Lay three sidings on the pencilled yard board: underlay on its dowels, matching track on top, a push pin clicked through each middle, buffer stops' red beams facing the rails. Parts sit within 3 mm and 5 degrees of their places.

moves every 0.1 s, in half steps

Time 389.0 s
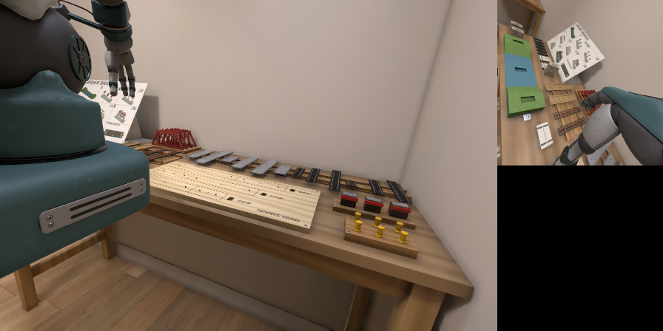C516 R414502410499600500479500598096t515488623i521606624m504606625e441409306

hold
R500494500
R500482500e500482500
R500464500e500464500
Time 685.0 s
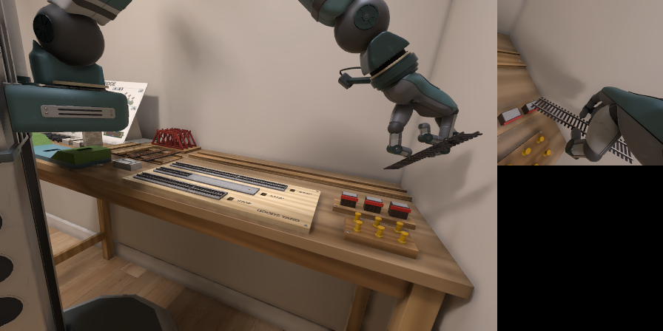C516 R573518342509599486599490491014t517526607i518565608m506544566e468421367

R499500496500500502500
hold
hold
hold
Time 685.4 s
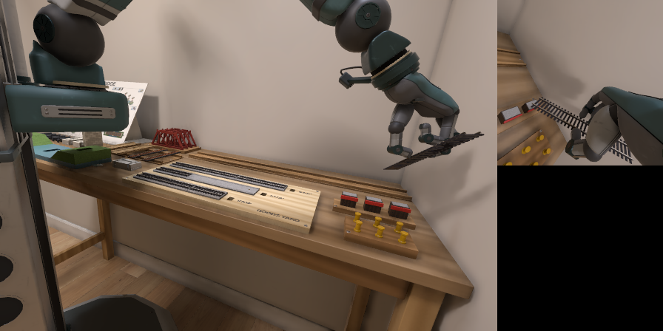C516 R573519342508599485599491491014t517526607i518565608m506544566e468421367

B496500505
B490500512
B482500522
R498496502 B474499531
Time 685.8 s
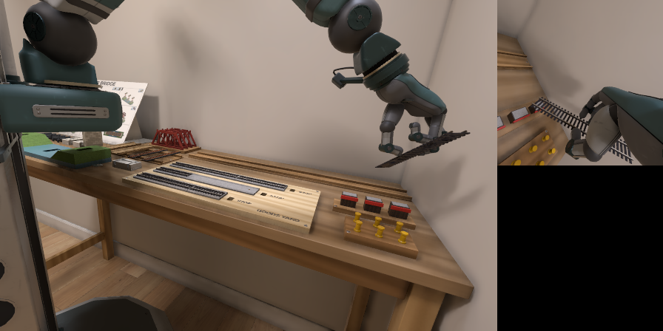C516 R570519346508599486599491495014t517526607i518565608m506544566e465421367

R500498502 B466499540
B459498548
R498500499 B453498555
R499500502 B448497562
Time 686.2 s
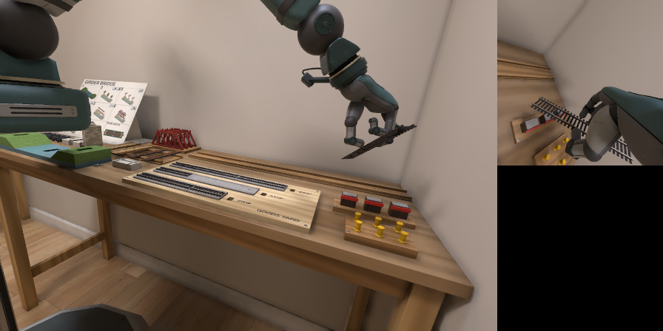C516 R559519361510599487599491510014t517526607i518565608m506544566e453421366

B443497568
B438496574
R500498500 B434495578
B431495582
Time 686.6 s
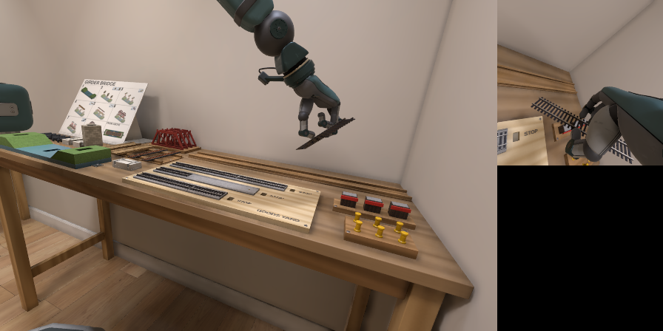C516 R539518380513599490595491531014t517526607i518565608m506544566e435421362

B430495583
B428494585
R499500502 B428494586
R499500501 B428494584
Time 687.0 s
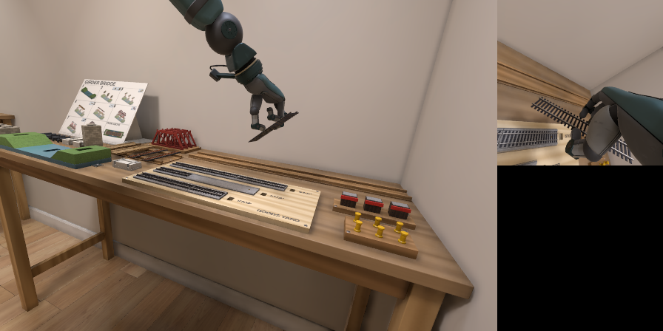C516 R511518395515599493584491554014t517526607i518565608m506544566e415421352

R500500500500500500500 B430494582
B431494580
R500500500 B435495576
B438495571
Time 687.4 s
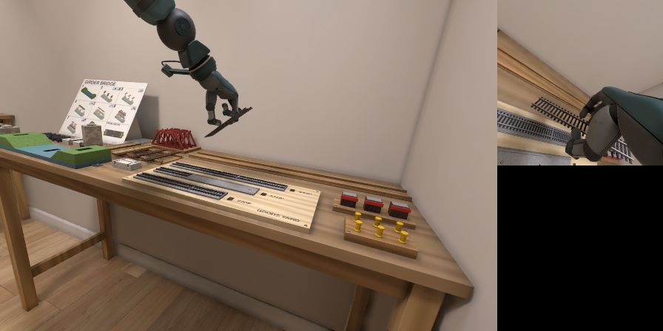C516 R483518402516599497569491571014t517526607i518565608m506544566e399421338

B443496567
B448496560
R502500499 B454497552
B461497545
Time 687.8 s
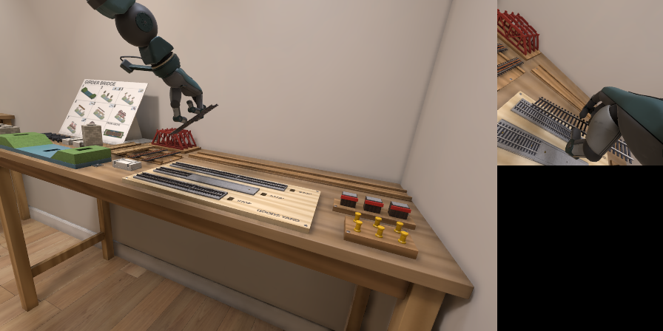C516 R462518402516599500556491582014t517526607i518565608m506544566e390421324

B468498536
R501502502 B475498528
B482499518
B490499510
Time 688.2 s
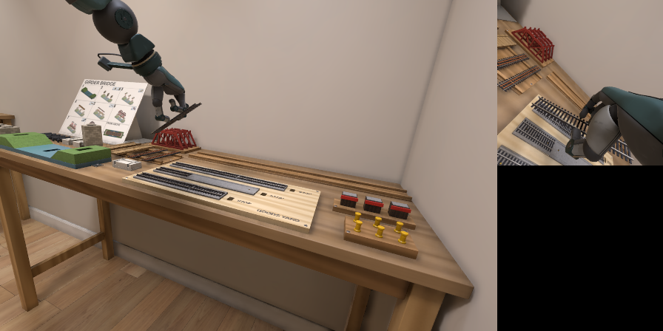C516 R452518401516599501550491586014t517526607i518565608m506544566e386421317

R502500501
hold
hold
hold
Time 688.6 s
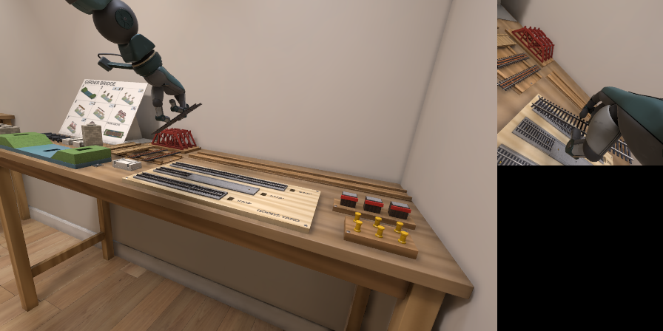C516 R453519401516599501550491586014t517526607i518565608m506544566e386421316

Rt500504497i500496499m500501499
hold
hold
hold
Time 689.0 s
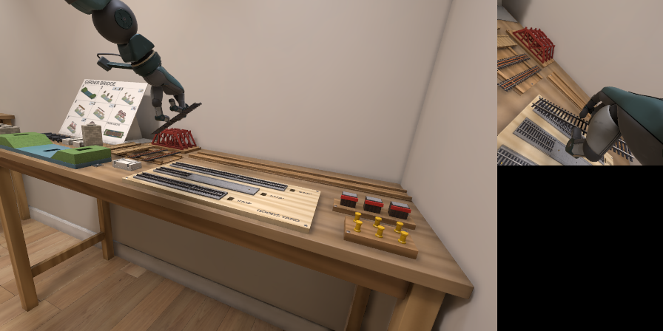C516 R452519401516599501549491587014t517527606i517567609m506545565e386421316

hold
R521506493497498497500 B500500500
R542514486494496491500
R553518481491494490500
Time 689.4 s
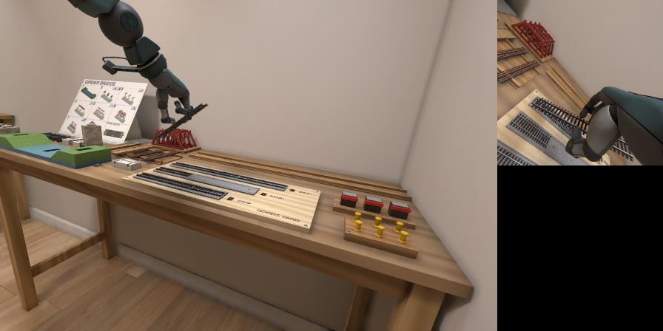C516 R458520400520598499547492588014t517527606i517567609m506545565e388423317

R553520481491494490500
R553518479491494490500t500502499i501494498
R554518477491494490500
R561520471491492488500
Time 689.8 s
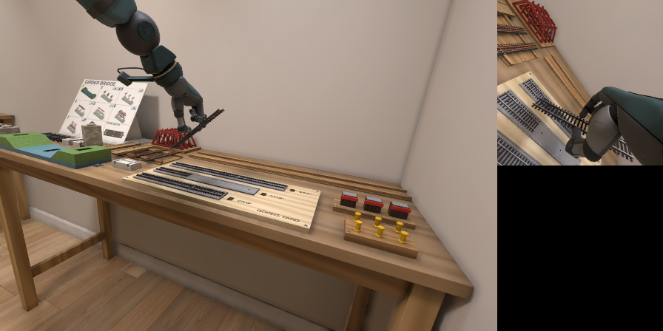C516 R469524395527596494543494590014t517527606i517566609m506545565e393427317

R564520468489492486500
R555518473491494490500
R541512480494496493500
R522506489497498495500
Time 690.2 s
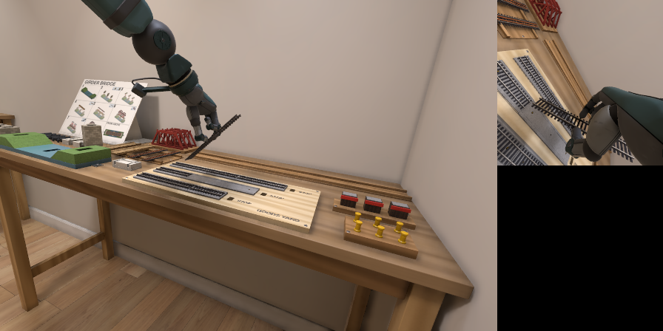C516 R479527390534594489539497592014t518527606i517566609m506545565e398432316

hold
hold
hold
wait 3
R499520506497496497500
